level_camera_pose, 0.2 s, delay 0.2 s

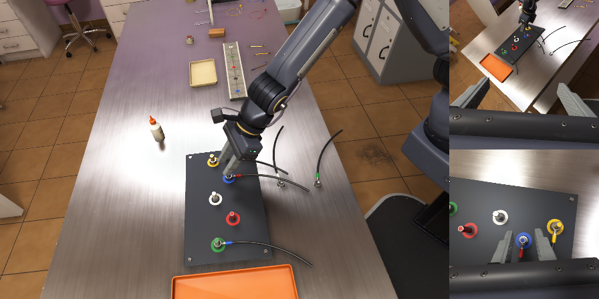R -62 587 423, -50 85 -18, -33 1 95, 33. L 355 346 134, -70 60 40, 68 36 64, 110. Camera 654, -8 78 63, 99 11 0
R485647356450585482467501595033 L589586284430560540568536564110

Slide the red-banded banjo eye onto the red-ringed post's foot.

R485655355450585482467501594034
